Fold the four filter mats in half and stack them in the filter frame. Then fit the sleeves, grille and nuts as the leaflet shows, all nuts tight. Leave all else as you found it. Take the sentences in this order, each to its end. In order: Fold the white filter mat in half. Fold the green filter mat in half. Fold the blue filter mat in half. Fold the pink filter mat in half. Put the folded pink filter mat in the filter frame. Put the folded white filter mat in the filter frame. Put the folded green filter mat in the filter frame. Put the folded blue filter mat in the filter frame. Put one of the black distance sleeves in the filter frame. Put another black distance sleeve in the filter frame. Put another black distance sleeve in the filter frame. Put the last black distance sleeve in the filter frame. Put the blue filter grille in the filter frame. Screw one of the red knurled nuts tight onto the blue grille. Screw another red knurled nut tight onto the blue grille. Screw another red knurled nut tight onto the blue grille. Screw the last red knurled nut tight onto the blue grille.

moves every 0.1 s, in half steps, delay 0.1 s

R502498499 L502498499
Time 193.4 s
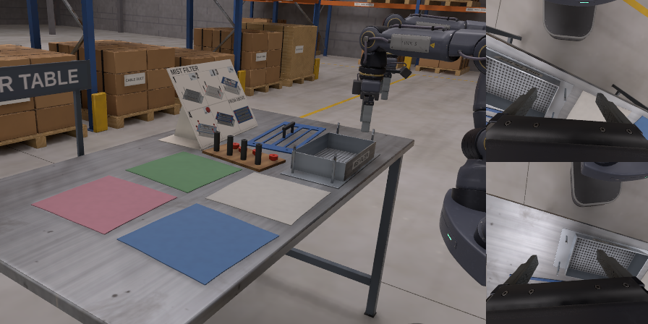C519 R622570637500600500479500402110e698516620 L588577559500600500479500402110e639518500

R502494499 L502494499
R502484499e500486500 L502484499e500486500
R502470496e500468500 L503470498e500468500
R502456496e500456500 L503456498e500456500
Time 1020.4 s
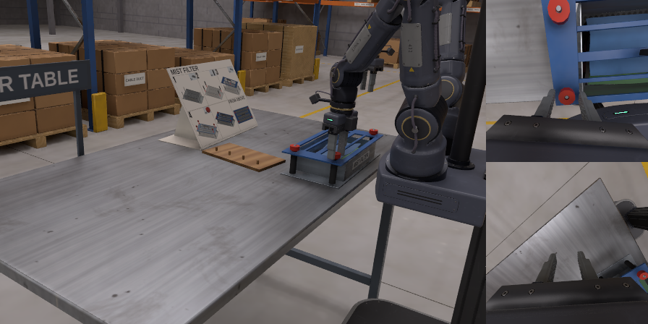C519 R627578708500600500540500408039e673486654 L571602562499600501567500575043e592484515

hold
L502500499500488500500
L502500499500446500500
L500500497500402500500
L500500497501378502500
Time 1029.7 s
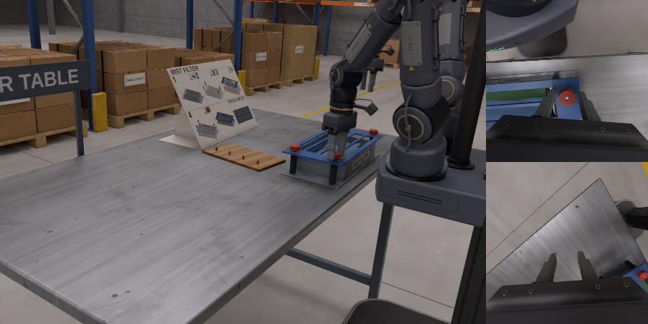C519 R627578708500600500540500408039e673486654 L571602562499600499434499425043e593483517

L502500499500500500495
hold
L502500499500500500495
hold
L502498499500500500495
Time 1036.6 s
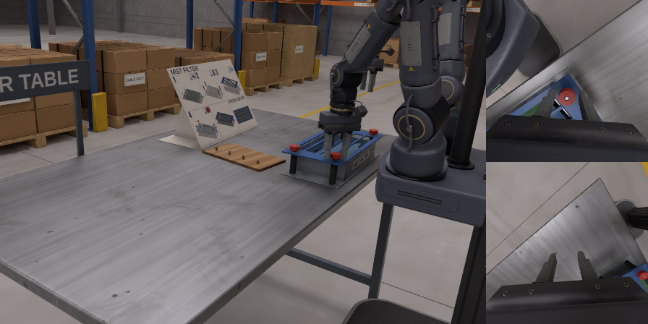C519 R627578708500600500540500408039e673486654 L571602562499600499409499459043e592484517

L500500497500430500500
hold
L502500499
hold
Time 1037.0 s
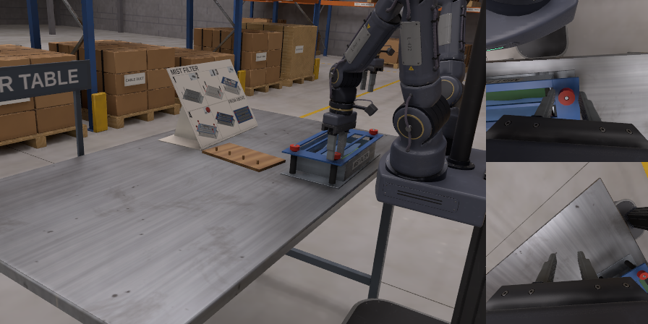C519 R627578708500600500540500408039e673486654 L571602562499600499434499425043e592483518

hold
L502498499501500502495
hold
L503498498500500500495
L500500497500500500495
L500500497500500500495
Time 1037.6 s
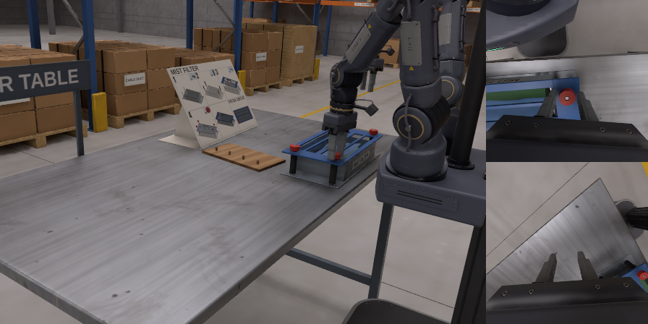C519 R627578708500600500540500408039e673486654 L571602562499600499434498425038e593483518

hold
L502498499500500500495
L502498499500500500495
hold
L502500499500500500495
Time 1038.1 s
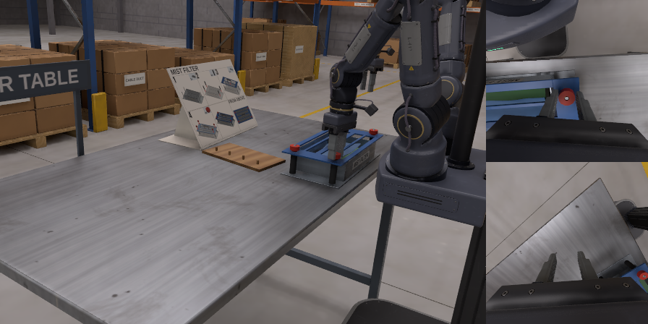C519 R627578708500600500540500408039e673486654 L571602562499600499434498425033e593483518

hold
L502500499500500500495
hold
L502498499500500500495
hold
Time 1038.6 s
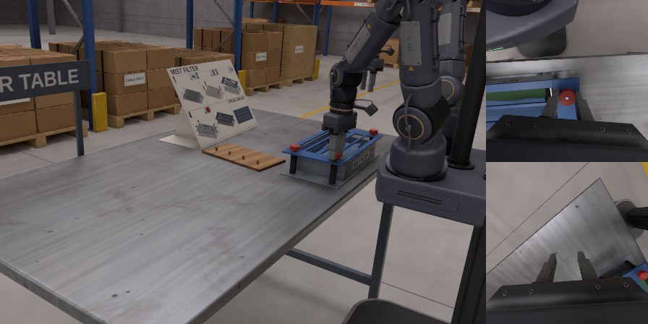C519 R627578708500600500540500408039e673486654 L571602562499600499434498425028e592483518

L502498499500500500504
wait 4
L502498499501508502500
L502498499500536500500
L502498499500566500500
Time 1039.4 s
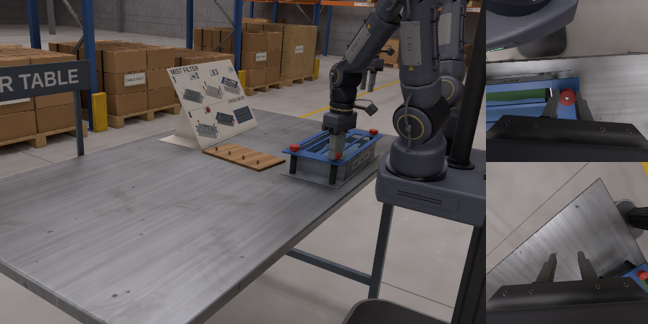C519 R627578708500600500540500408039e673486654 L571602562499600499432499426027e593483518

L502498499500582500500
L502498499500584500500
L502498499500584500500
L502498499500582500500
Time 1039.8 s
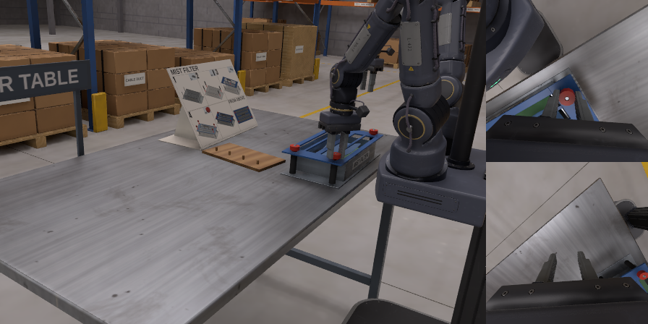C519 R627578708500600500540500408039e673486654 L571602562499600499405499470027e592484517

L502498499500582500500
L502498499500584500500
L502498499500584500500
L502498499500584500500
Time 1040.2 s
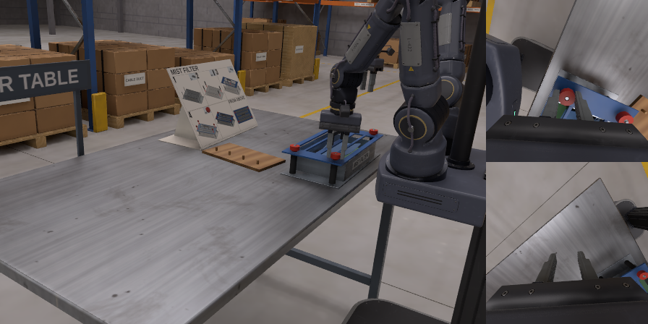C519 R627578708500600500540500408039e673486654 L571603562499600500404499529027e592484517

L502498499500584500500
L502498499500582500500
L502498499500582500500
L502498499500582500500
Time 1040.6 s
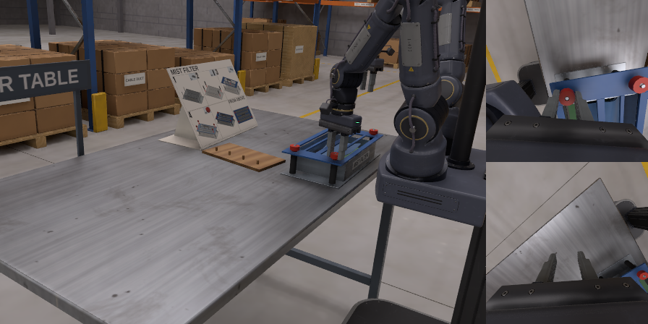C519 R627578708500600500540500408039e673486654 L571603562499600500438499578027e592484516

L502498499500584500500
L502498499500584500500
L502498499500584500500
L502498499500584500500
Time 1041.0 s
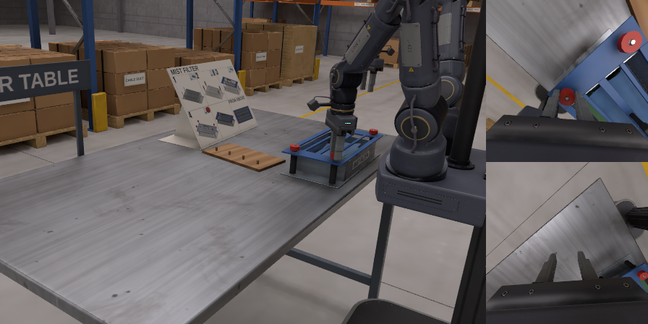C519 R627578708500600500540500408039e673486654 L571603562499600501492499600027e592484515

L502498499500582500500
L502498499498582501500
L500498497498576501500
L502498499500546500500
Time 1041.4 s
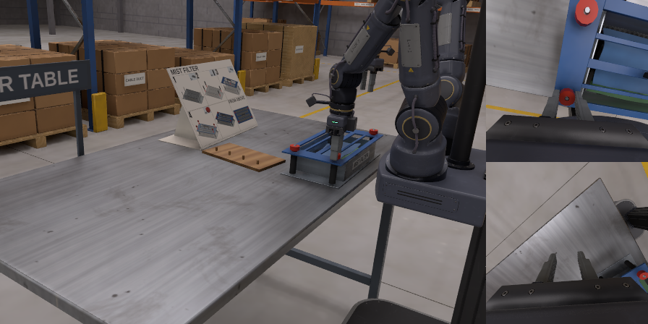C519 R627578708500600500540500408039e673486654 L571603562500600501550499587027e591484515

hold
hold
L502500499500500500516
hold
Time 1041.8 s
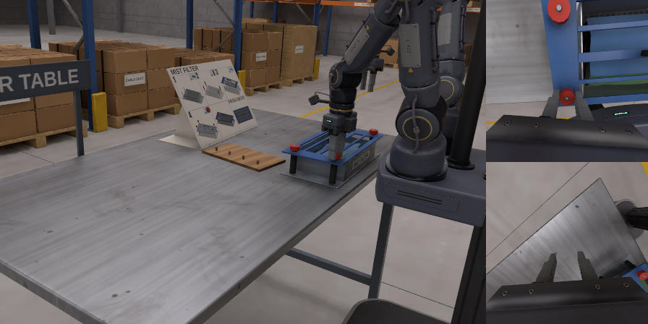C519 R627578708500600500540500408039e673486654 L571603562500600501566499575027e591485515

hold
hold
hold
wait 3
L502498499500468500500
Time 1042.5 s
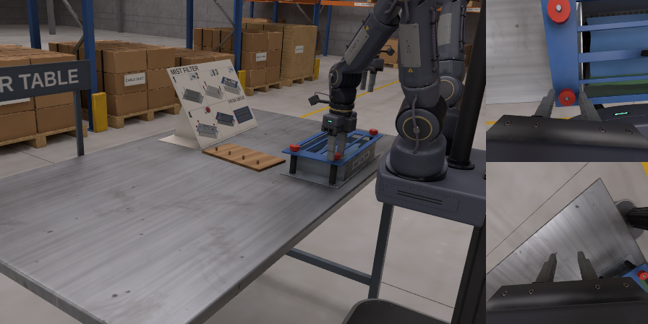C519 R627578708500600500540500408039e673486654 L571603563500600501566499575043e591485515

L502498499500420500500
L502498499501386502500
L502498499501378502500
L502500496500378500500
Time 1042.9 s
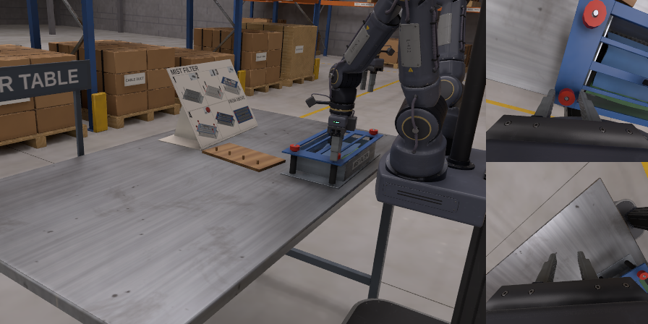C519 R627578708500600500540500408039e673486654 L571603563500600501524499597043e591484515

L500500497500374500500
L502500499500374500500
L502498499501376502500
L502498499501374502500
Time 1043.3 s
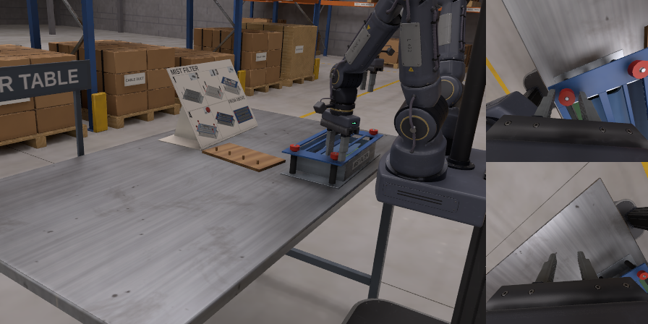C519 R627578708500600500540500408039e673486654 L571603562499600500440499580043e592484516

L500498497502376499500
L500500497502374499500
L502500499500376500500
L503500498500376500500
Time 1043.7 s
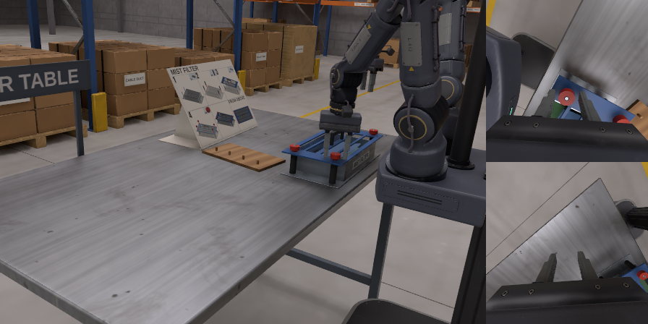C519 R627578708500600500540500408039e673486654 L571603562499600500400499503043e592484517

L503498498500376500500
L502498499501406502500
L502500499501452502500
L502500499
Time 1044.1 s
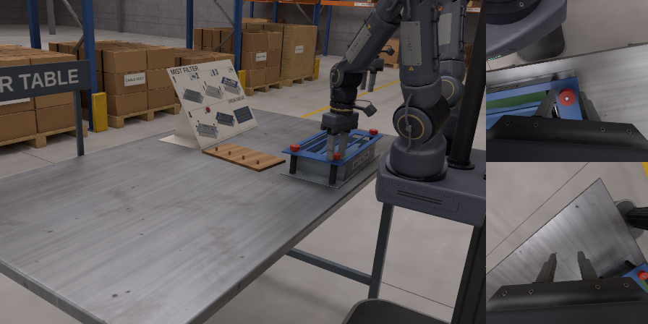C519 R627578708500600500540500408039e673486654 L571602562499600499429498429043e593483518

hold
hold
L500498497500500500495
hold
L500500497500500500495
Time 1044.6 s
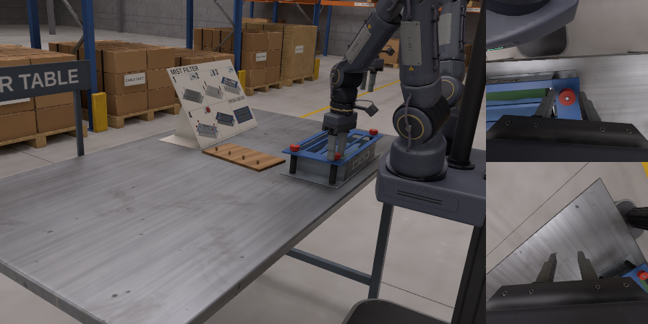C519 R627578708500600500540500408039e673486654 L571603562499600499434498425043e593483518

L502500499500502500495
hold
L502498499500500500495
L502498499500500500495
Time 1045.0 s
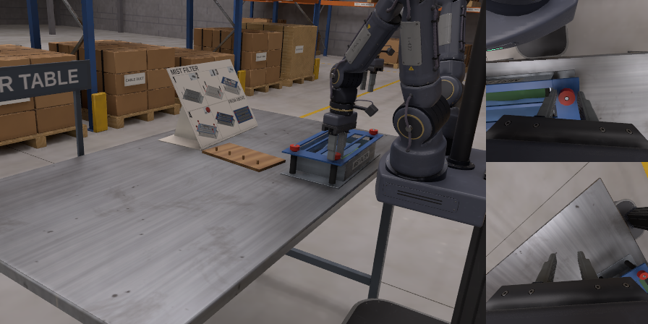C519 R627578708500600500540500408039e673486654 L571603562499600499433498426034e593483518

hold
L502500499500500500495
hold
hold
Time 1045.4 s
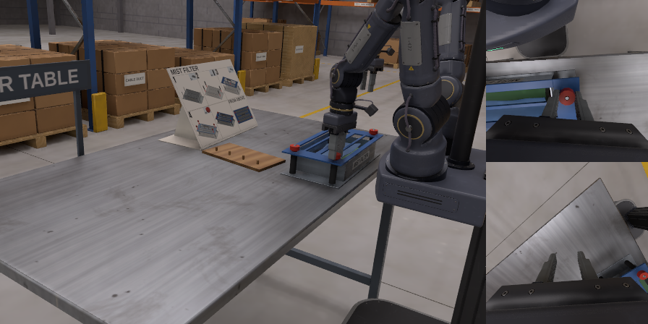C519 R627578708500600500540500408039e673486654 L571602562499600499433498425028e593483518

hold
L500500497500500500495
hold
L500500497500500500504
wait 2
L500500497500508500500
L502500499500536500500
L502500499500566500500
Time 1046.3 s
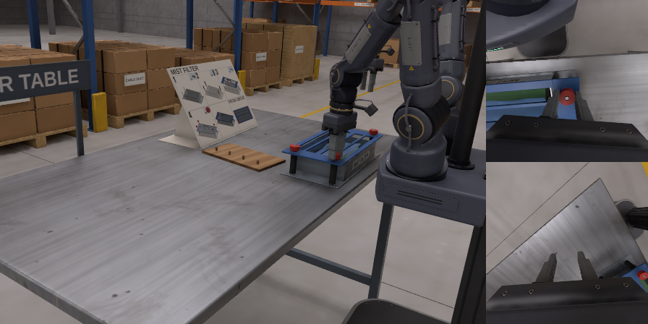C519 R627578708500600500540500408039e673486654 L571602562499600499432499427027e593483518

L502500499500580500500
L502500499500584500500
L502500499500582500500
L502500499500584500500
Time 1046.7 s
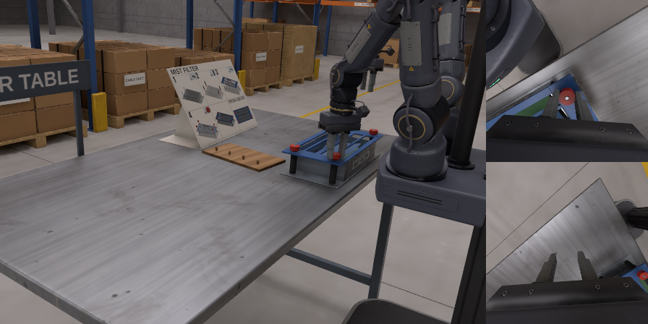C519 R627578708500600500540500408039e673486654 L571602563499600500405499470027e592484517

L502500499500584500500
L502500499498582501500
L502500499500584500500
L502500499500584500500
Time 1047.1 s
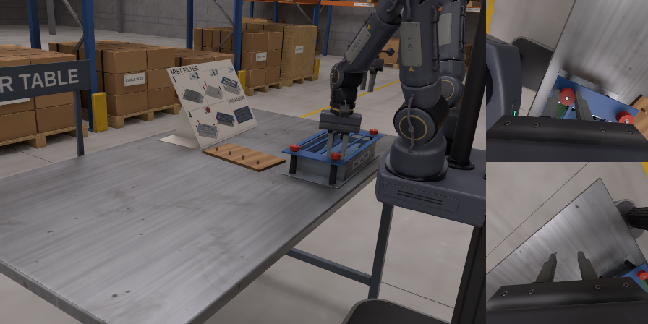C519 R627578708500600500540500408039e673486654 L571603563499600500404499529027e592484516

L502500499500584500500
L502498499500582500500
L502498499500584500500
L502500499500582500500
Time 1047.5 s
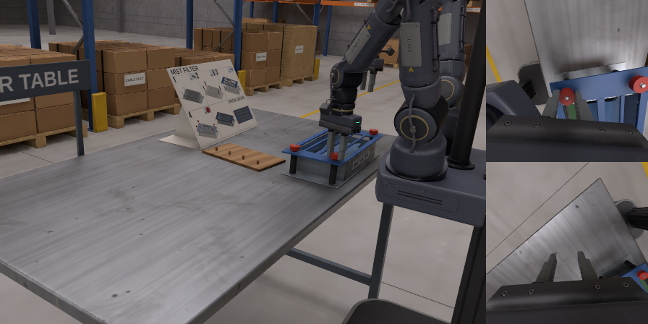C519 R627578708500600500540500408039e673486654 L571603563499600501438499578027e592484516

L502500499500582500500
L502498499500582500500
L502498499500584500500
L502498499500582500500
